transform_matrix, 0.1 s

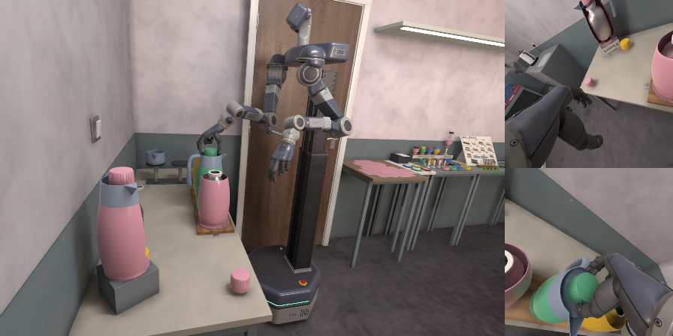R 506 99 314, 0 -2 -100, 98 -18 0, 69, tips 15 5 124, 23 89 126, 7 88 125, -10 41 64, -22 40 59. L 270 418 289, -1 0 -100, -67 -74 1, 67, tips 15 -6 124, 24 -87 125, 7 -87 125, -10 -41 65, -22 -39 59. Base. Camera 676 1406 635, -28 -92 -29, -96 27 8
right matrix: 0.183 0.983 -0.002 0.506 0.983 -0.183 -0.016 0.099 -0.017 0.001 -1.000 0.314; gripper: 0.069; thumb: 0.015 0.005 0.124; index: 0.023 0.089 0.126; middle: 0.007 0.088 0.125; ring: -0.010 0.041 0.064; little: -0.022 0.040 0.059
left matrix: 0.741 -0.671 -0.007 0.270 -0.671 -0.741 -0.002 0.418 -0.004 0.006 -1.000 0.289; gripper: 0.067; thumb: 0.015 -0.006 0.124; index: 0.024 -0.087 0.125; middle: 0.007 -0.087 0.125; ring: -0.010 -0.041 0.065; little: -0.022 -0.039 0.059
base: 0.000 0.000 0.000

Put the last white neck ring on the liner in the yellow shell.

right matrix: 0.182 0.983 -0.002 0.505 0.983 -0.182 -0.016 0.098 -0.016 0.001 -1.000 0.323; gripper: 0.068; thumb: 0.015 0.004 0.124; index: 0.023 0.088 0.126; middle: 0.007 0.089 0.125; ring: -0.010 0.041 0.066; little: -0.022 0.040 0.058
left matrix: 0.741 -0.671 -0.006 0.269 -0.671 -0.741 -0.002 0.418 -0.003 0.005 -1.000 0.289; index: 0.024 -0.088 0.125; little: -0.021 -0.039 0.059
